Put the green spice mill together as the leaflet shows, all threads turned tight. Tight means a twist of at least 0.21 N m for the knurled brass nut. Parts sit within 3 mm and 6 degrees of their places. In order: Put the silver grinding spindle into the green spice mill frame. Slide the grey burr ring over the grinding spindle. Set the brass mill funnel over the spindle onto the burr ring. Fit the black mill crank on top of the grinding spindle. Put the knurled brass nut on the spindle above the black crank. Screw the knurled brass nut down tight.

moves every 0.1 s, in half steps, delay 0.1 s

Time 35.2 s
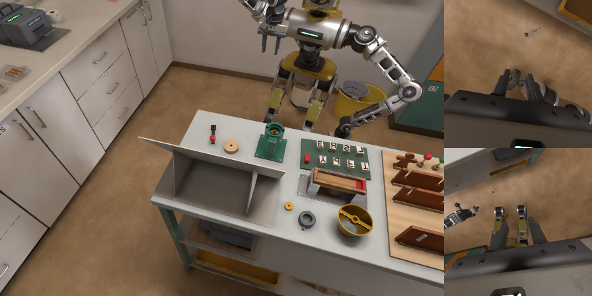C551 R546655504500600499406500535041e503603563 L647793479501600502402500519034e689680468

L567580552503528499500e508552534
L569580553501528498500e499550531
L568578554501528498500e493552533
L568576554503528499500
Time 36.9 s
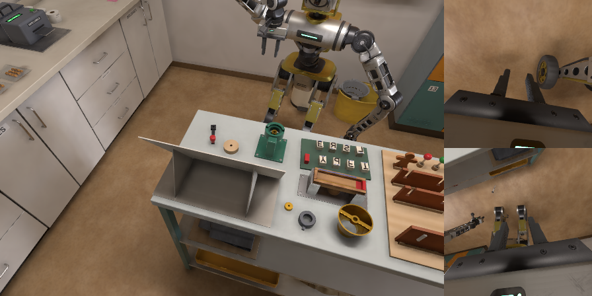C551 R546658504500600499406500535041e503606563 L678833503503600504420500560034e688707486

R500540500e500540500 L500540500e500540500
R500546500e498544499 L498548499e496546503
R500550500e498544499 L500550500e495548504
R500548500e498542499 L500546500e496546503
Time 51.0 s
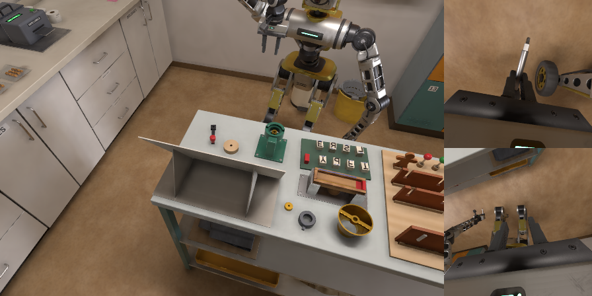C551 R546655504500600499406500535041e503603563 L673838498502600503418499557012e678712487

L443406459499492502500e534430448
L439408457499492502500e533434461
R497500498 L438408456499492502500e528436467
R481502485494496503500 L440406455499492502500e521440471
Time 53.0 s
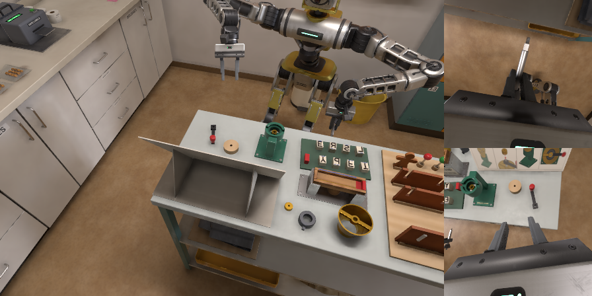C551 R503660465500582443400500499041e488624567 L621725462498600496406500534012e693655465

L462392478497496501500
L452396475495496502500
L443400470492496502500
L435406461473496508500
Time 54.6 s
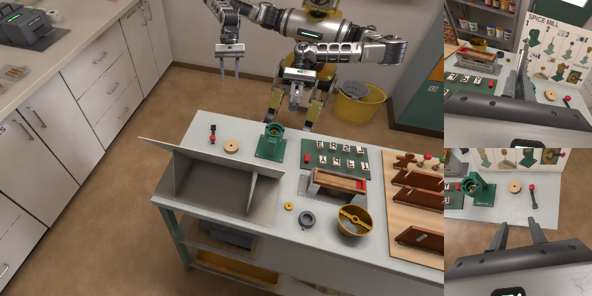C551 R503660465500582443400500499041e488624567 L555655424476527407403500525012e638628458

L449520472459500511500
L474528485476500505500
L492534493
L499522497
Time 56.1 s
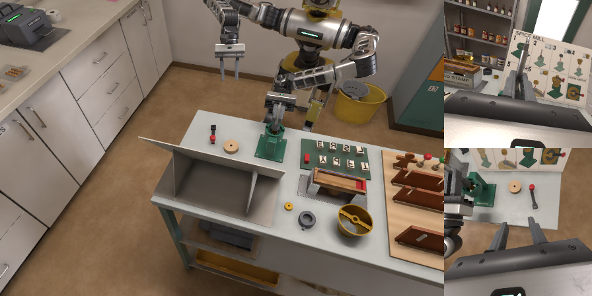C551 R503660465500582443400500499041e488624567 L543667416475495403403500525012e622640459

L500518500
L500514500
L500514500
L500510500
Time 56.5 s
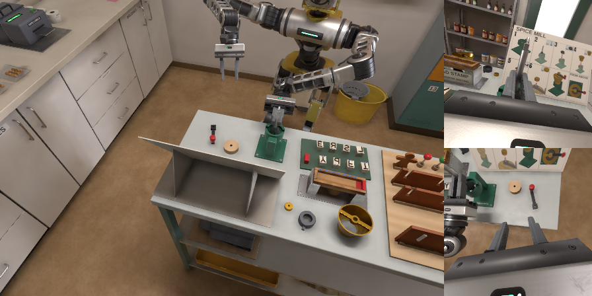C551 R503660465500582443400500499041e488624567 L543670416475495403403500525012e621643459

hold
hold
hold
hold
L500500500500500500500
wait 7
L500500500500500500533
hold
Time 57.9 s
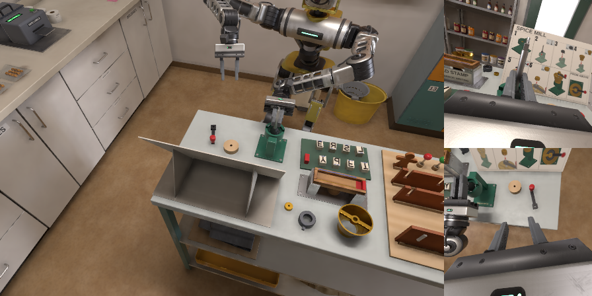C551 R503660465500582443400500499041e488624567 L543671416475495403403500525012e621643459

hold
hold
L502500505
L505498524501500498500
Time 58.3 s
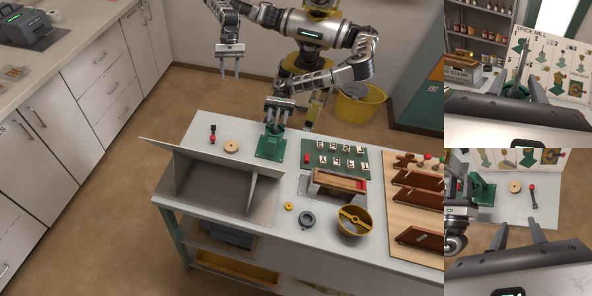C551 R503660465500582443400500499041e488624567 L543671416475495403403500525045e621643459

L512494539503500499526
L523492541508498498500
L539490529518492496500
L563486494536482493500
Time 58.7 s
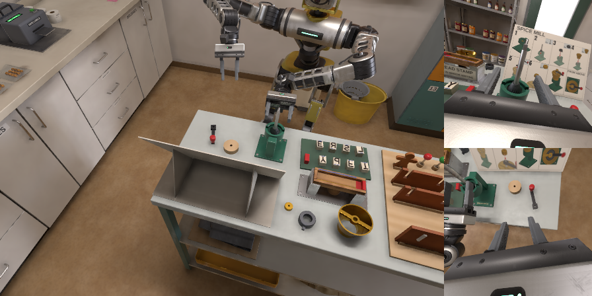C551 R503660465500582443400500499041e488624567 L546671423476498403403500524071e622641459

L581486463553474491500
L590486450564470492500
L593486449566470496500
L594484452565470498500e564478497
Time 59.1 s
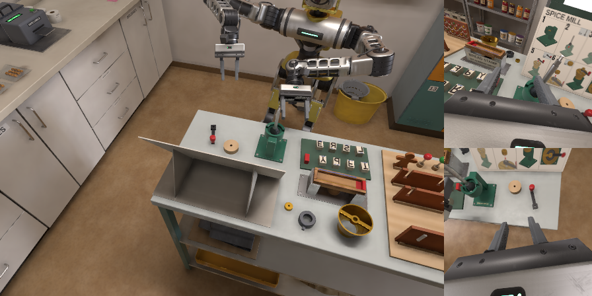C551 R503660465500582443400500499041e488624567 L563668418494534406400500507071e636636456

L593484453565472502500
L588482458565472507500
L581484463560472508500
L561488472545478509500
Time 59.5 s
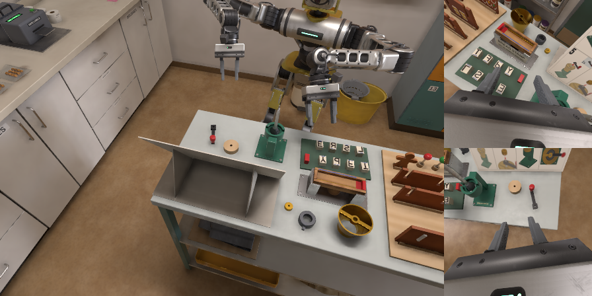C551 R503660465500582443400500499041e488624567 L583664408510575435401500485071e648633455

L540492481530486508500
L521496491514494503500
L506498497504498500500
hold
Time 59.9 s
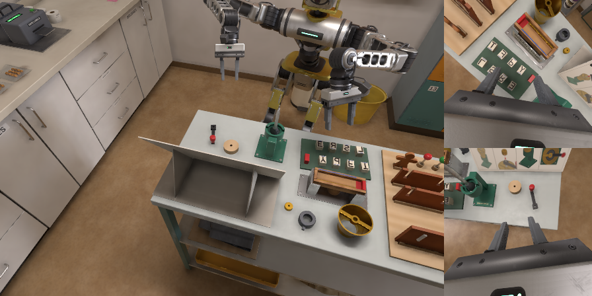C551 R503660465500582443400500499041e488624567 L593662403511590457403500474071e649633455

hold
B501500500
B508500500
B521500500
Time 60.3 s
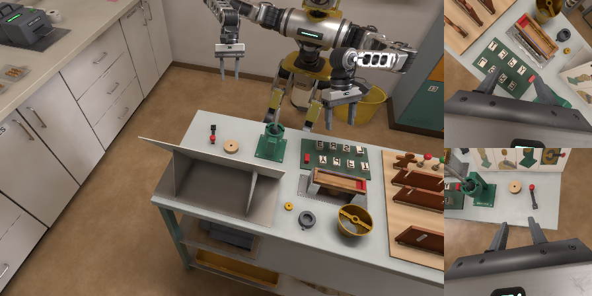C551 R503659465500582443400500499041e488624567 L593661403512590457404500474071e649633455

B536500500
B547500500
B555500500
B559500500
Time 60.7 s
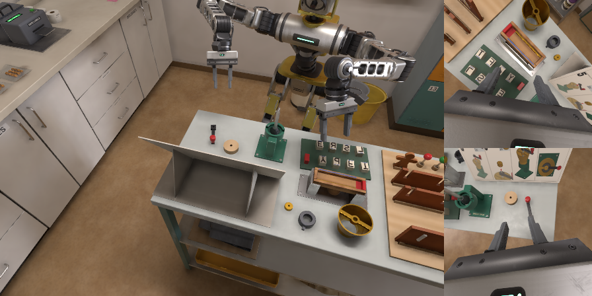C551 R494660450500582443400500499041e481624554 L584661388512590457403500474071e642633443

B560500500
B557500500
B550500500
B541500500
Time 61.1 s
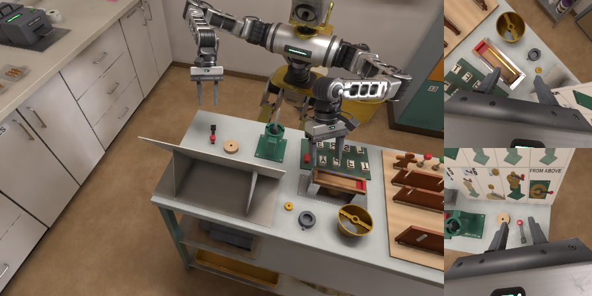C551 R481660428500582443400500499041e468624532 L572662365512590457404500474071e629633420

L501498503 B529500500
B515500500
hold
hold
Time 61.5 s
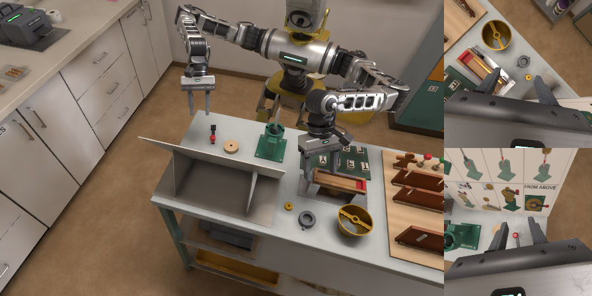C551 R476660418500582443400500499041e461624520 L566662356512590457404501474071e622633408

hold
hold
hold
hold
R507520520512500500500 L498518487500502500500
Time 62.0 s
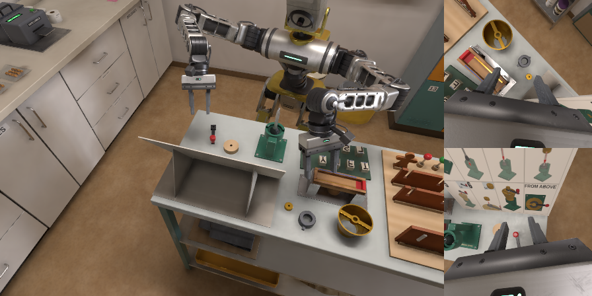C551 R477660419500582443400500499041e461624520 L566662357512590457404500474071e623633409

R514542540528500500500 L494538474500504500505
R521564557541502500500 L490560460500506500500
R526580572548502500500 L489572450498506499500
R527584579551500499500e505500482 L489576446498506499500
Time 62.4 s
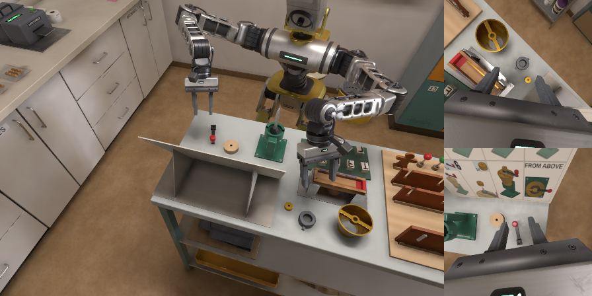C551 R479668426500591459400500500041e462624519 L565669351511590457403500476076e621637408

R528580577550500501500e507500476 L488572447499506502500
R523568561541500500500e505504475 L492562461499506502500
R516554541530500501500 L495548476
R506542522516502500500 L496538491
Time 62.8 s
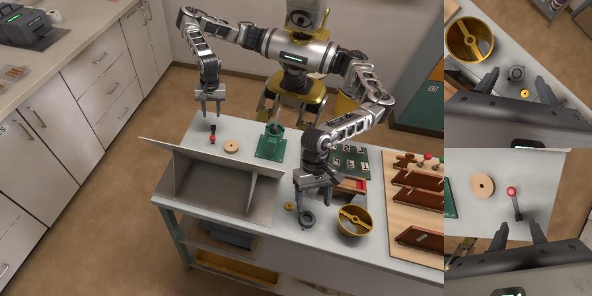C551 R484683441500599490400500500041e463624514 L563683341509589456402500480076e616644407

R501534507 L499530497
R500520500 L502516501
L502504501
hold
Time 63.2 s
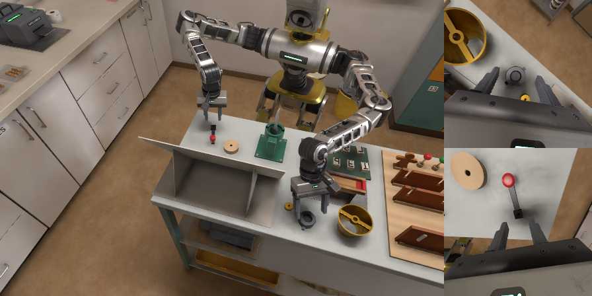C551 R486693445500600500400500501041e462626512 L563691339509589456402500481076e616647406

hold
hold
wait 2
R498520499498498499500 L499518502
R497542498 L499536502498502499491
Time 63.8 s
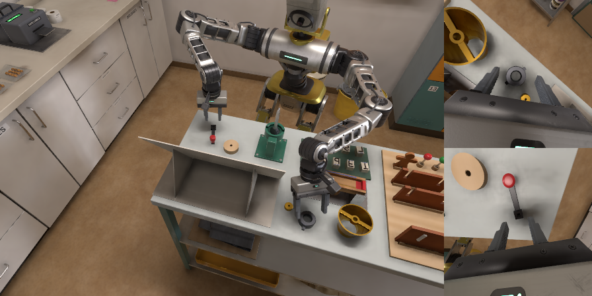C551 R486693445500600500400500501041e462626512 L563691339508589456402500481076e616648406

R496552500 L500542500
R498548499500500500492 L500538500
R500538500 L502532501
R500526500e501504494 L500522500
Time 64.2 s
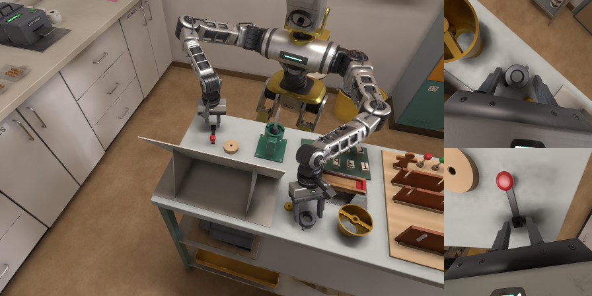C551 R485703445500600500400500500033e461631511 L563700340509589455402500482067e617651406

R500512500 L500512500
hold
hold
R500500500500500500466 L500498500500500500460
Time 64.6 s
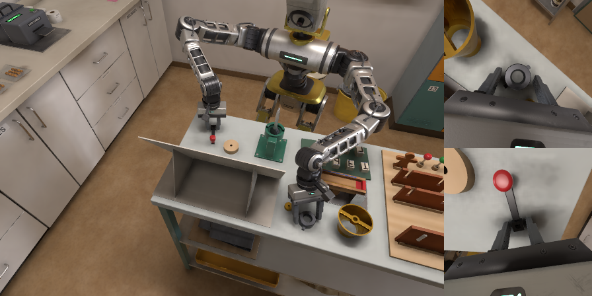C551 R485706445500600500400500500033e461631510 L563703340509589455402500482067e617653406

L500498500500500500460
L500500500500500500460
L500500500500500500490
L500500500500500500490
L500500500500500500490
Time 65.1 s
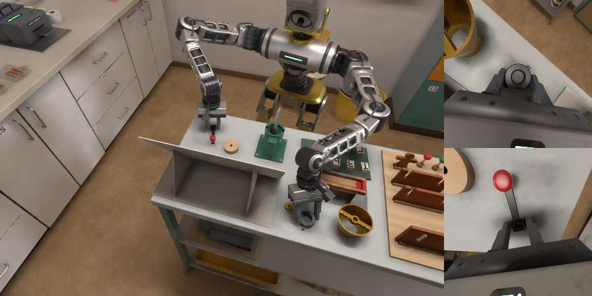C551 R485706445500600500400500500033e461631510 L563702340509589455402500482052e617653406

hold
hold
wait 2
L499474502500504500500e508482502
L499444506500512500500e515466502
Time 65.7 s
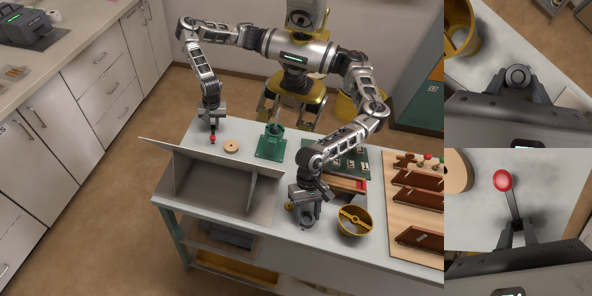C551 R485706445500600500400500500021e461631510 L563702340509589455402501482052e617653406

L497416526500528500500
L493406549500544500500
L490404568500550500500
L486410577500550500500
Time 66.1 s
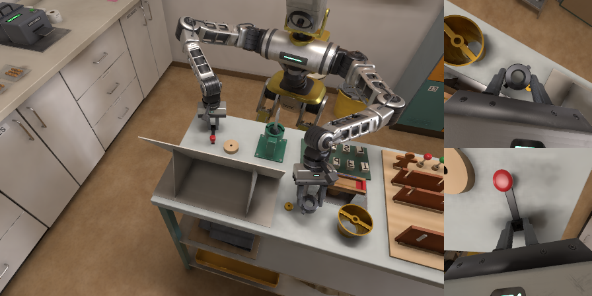C551 R485706445500600500400500500021e461632510 L562684347497589454400500507052e625645406

L481416583500548500500
L478420588500548500500
L473424593500548500500
L469428595502546501500e509468508
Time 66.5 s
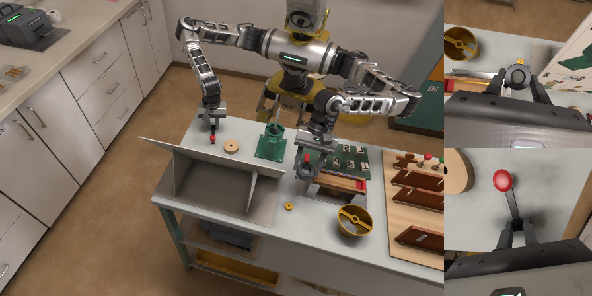C551 R485706445500600500400500500021e461632510 L558666366481589458409501543052e634639408

L468430597501544498500e502466508
L468432599500544500500e493470508
L467438603500544500500e487474507
L466444605500542500500e480472507
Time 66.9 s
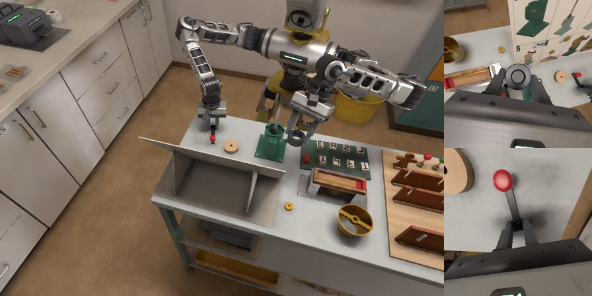C551 R485706445500600500400500500021e461631510 L551652387468589467429501570052e635632410

L468450606500540500500e477472508
L472458608502538501500e475476507
L477480597502534501500e482486504
L484502578500528500500
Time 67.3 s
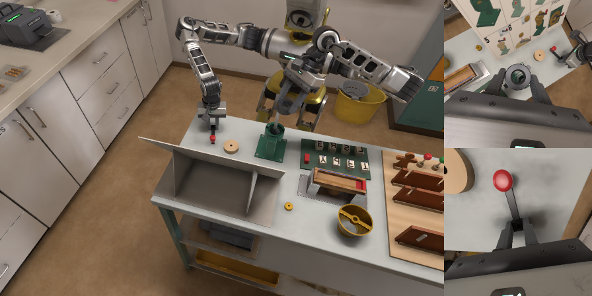C551 R485706445500600500400500500021e461631510 L544642411460589477453501588052e630626411

L492522543500516500500
L497530514
L500520500
hold
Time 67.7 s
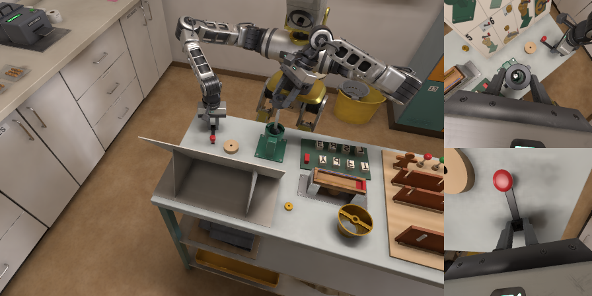C551 R485706445500600500400500500021e461631510 L543647419458589482462501592052e629627411

hold
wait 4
L502522501502502501500
L503546499
L504568497
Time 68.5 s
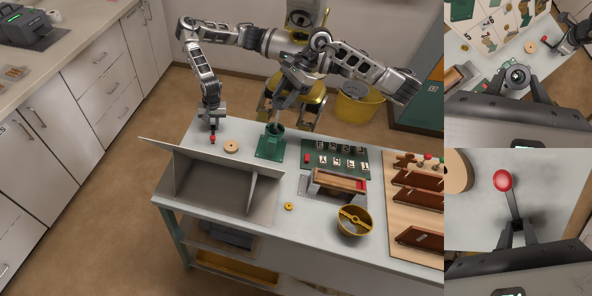C551 R485706445500600500400500500021e461631510 L543649419458589482462500593052e629629410

L502580501e517536491
L501584503e516534493
L500578500e511536492
L500562500e507528495
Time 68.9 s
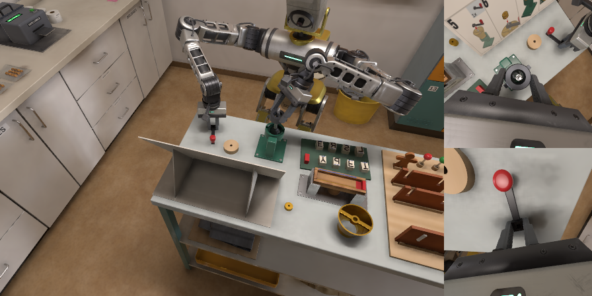C551 R485706445500600500400500500021e461631510 L543666419458589482462500593052e633637408

L502542501
L502526501
L500518500
L500516500
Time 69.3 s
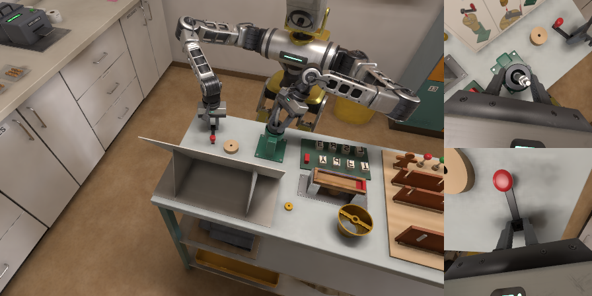C551 R485706445500600500400500500021e461632510 L543677418458589483462500593052e634642407

L500514500
hold
L502504501
R500500500
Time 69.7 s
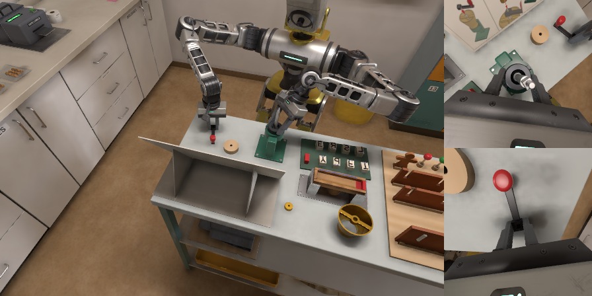C551 R485706445500600500400500500021e461632510 L543679418457589482462500593052e634643407

hold
hold
L500498500500500500500
hold
hold
hold
L500500500500500500515
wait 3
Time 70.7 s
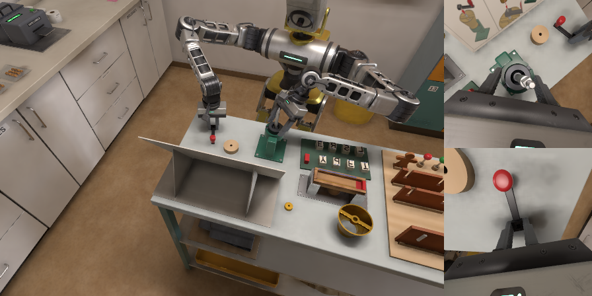C551 R485706445500600500400500500021e461632510 L543679418457589482462500593067e634643407

L500492500
L502472501
L513456505500494500500
L541452514500474500500
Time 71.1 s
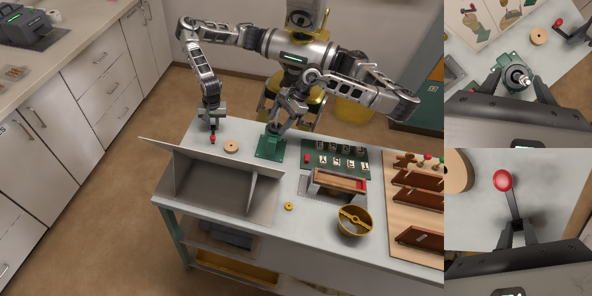C551 R485706445500600500400500500021e461632510 L544675419457589482462500592067e634642407

L570458507500456500500
L590470475498444499500
L592484439498436499500
L579496409499434502500e555502517
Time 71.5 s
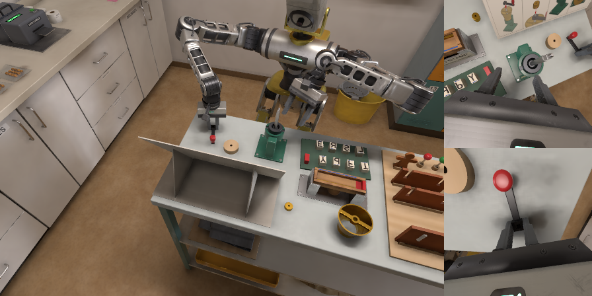C551 R485706445500600500400500500021e461632510 L559667416466588468432500574067e642637410

L562506393499434502478e537506512
L551508384498434499500e514506503
L543510382498434499500e497504498
L539512382498434499500
